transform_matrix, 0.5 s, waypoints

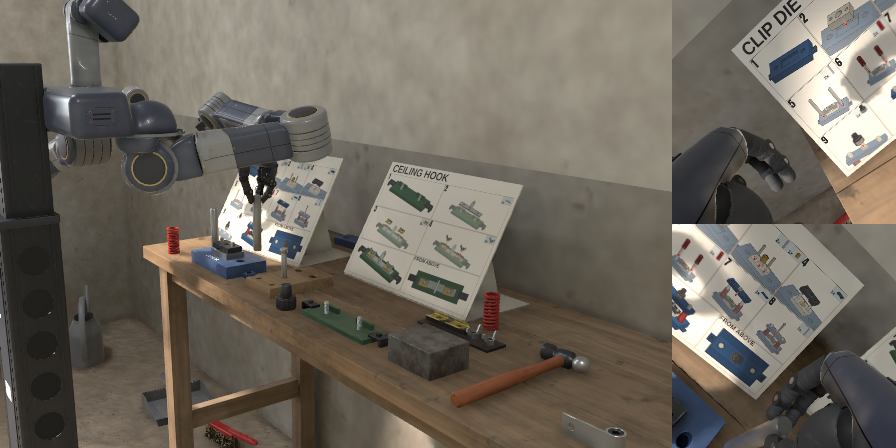R 404 -29 196, 0 0 -100, 99 17 0, 10, tips 15 32 124, 24 56 125, 5 59 125, -10 42 56, -22 42 51. L 402 420 201, 0 0 -100, -100 0 0, 36, tips 15 -21 124, 24 -72 125, 7 -72 125, -10 -41 66, -21 -39 60. Base. Camera -437 -1570 526, 56 80 -22, 82 -57 0
right matrix: -0.172 0.985 -0.003 0.404 0.985 0.172 0.000 -0.029 0.000 -0.003 -1.000 0.196; gripper: 0.010; thumb: 0.015 0.032 0.124; index: 0.024 0.056 0.125; middle: 0.005 0.059 0.125; ring: -0.010 0.042 0.056; little: -0.022 0.042 0.051
left matrix: 0.002 -1.000 -0.004 0.402 -1.000 -0.002 -0.002 0.420 0.002 0.004 -1.000 0.201; gripper: 0.036; thumb: 0.015 -0.021 0.124; index: 0.024 -0.072 0.125; middle: 0.007 -0.072 0.125; ring: -0.010 -0.041 0.066; little: -0.021 -0.039 0.060
base: 0.000 0.000 0.000

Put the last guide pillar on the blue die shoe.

right matrix: -0.173 0.985 -0.005 0.382 0.985 0.173 0.001 0.020 0.001 -0.004 -1.000 0.169; gripper: 0.000; thumb: 0.018 0.057 0.114; index: 0.021 0.043 0.120; middle: 0.006 0.047 0.119; ring: -0.011 0.042 0.056; little: -0.022 0.042 0.050
left matrix: 0.001 -1.000 -0.004 0.402 -1.000 -0.001 -0.002 0.420 0.002 0.004 -1.000 0.201; middle: 0.007 -0.071 0.125; ring: -0.010 -0.040 0.065; little: -0.021 -0.039 0.059
